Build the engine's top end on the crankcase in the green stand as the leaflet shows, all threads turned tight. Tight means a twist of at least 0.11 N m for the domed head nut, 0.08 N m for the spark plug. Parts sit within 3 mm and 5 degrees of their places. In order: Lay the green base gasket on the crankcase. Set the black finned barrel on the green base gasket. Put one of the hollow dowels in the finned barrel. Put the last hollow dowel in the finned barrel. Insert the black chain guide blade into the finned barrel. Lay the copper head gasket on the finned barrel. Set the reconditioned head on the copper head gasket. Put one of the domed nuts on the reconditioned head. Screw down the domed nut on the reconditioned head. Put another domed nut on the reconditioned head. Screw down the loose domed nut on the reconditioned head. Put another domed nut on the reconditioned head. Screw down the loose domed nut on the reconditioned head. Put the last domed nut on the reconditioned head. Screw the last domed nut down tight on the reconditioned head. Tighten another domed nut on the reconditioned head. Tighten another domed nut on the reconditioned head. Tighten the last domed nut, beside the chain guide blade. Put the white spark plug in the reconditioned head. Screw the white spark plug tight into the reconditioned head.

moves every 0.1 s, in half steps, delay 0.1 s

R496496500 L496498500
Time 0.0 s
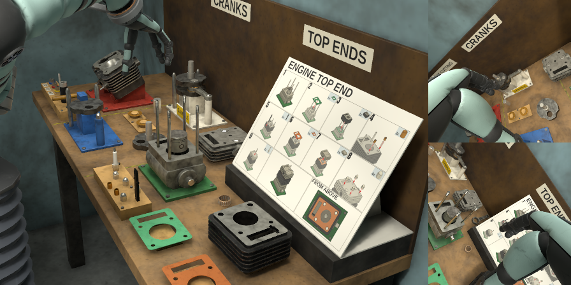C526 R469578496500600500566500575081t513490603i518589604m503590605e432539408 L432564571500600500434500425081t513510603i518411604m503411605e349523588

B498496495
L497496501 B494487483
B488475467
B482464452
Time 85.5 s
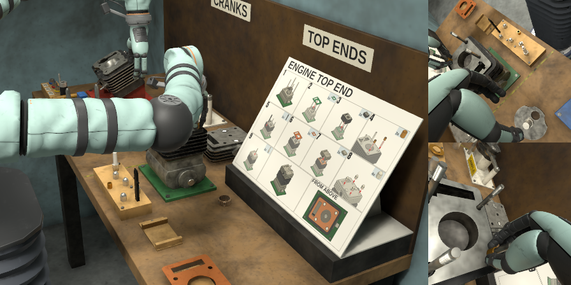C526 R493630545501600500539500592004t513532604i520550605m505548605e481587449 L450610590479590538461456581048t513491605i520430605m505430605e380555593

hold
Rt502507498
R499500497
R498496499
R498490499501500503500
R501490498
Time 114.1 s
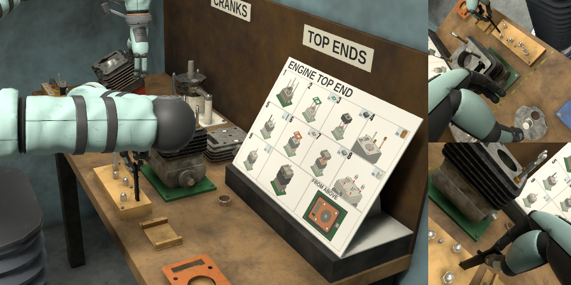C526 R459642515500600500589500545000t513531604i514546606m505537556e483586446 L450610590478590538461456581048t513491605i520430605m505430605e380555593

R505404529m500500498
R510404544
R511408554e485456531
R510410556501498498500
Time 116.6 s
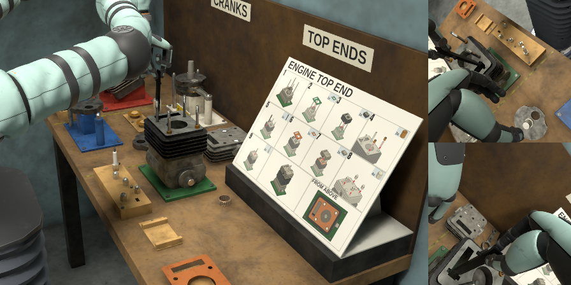C526 R469604560503600502590496544000t513531604i514545606m505538553e462566475 L450610590478590538461456581048t513491605i520430605m505430605e380555593

R499518494503504495500
R498522496502502497500
R496530495
R494542494
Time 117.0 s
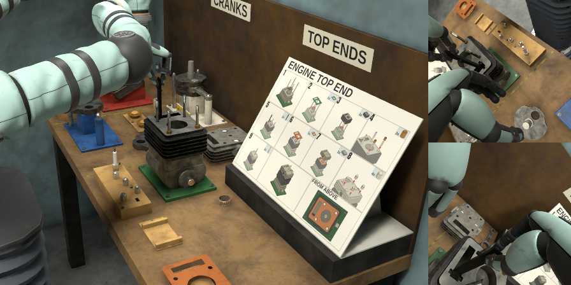C526 R469610560507600504591492541000t513531604i514545606m505538553e463568475 L450610590478590538461456581048t513491605i520430605m505430605e380555593

R491550492
R491550492
R494544494
R496536495
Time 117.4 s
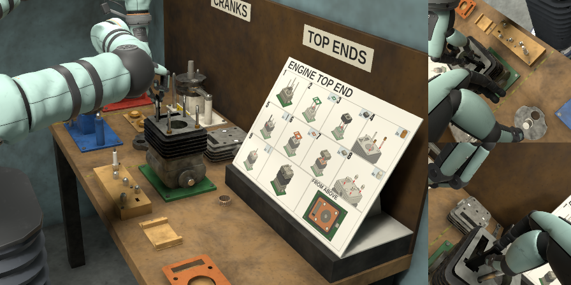C526 R468621559507600504591492541000t513531604i514545606m505538553e464574475 L450610590478590538461456581048t513491605i520430605m505430605e380555593

R498528496
R499522497
R499514497
R498506496
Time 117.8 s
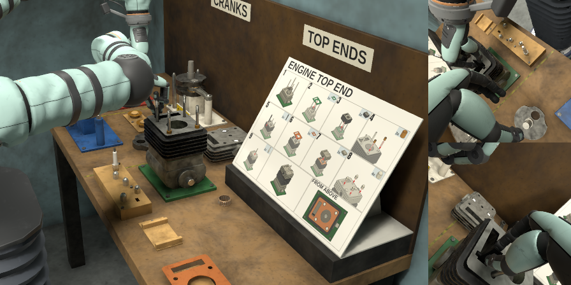C526 R468628559507600504591492541000t513531604i514545606m505538553e463578475 L450610590479590538461456581048t513491605i520430605m505430605e380555593

hold
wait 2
Rt501504499i501496499
Rt500501500i500499500
Rt500499500i500501500
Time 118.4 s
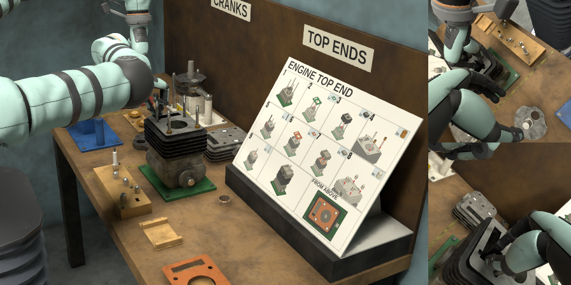C526 R468628559507600504591492541000t513531604i514545606m505538553e463579475 L450610590478590538461456581048t513491605i520430605m505430605e380555593

Rt500498500i500501500
Rt500498500i500502500
Rt500497500i499503500
Rt500493500i499509499m500498503
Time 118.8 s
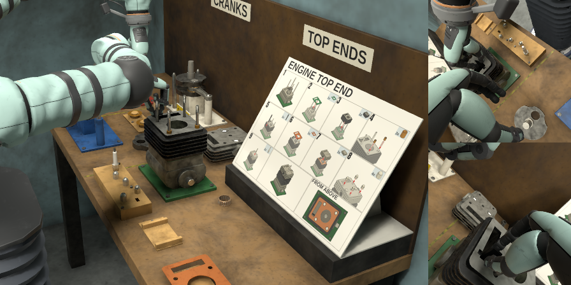C526 R468628559507600504591492541001t512529604i514547606m505538553e463579475 L450610590478590538461456581048t513491605i520430605m505430605e380555593

Rt500495500i499508499m500499503
Rm500499506
Ri500502500m500500504
R499488497
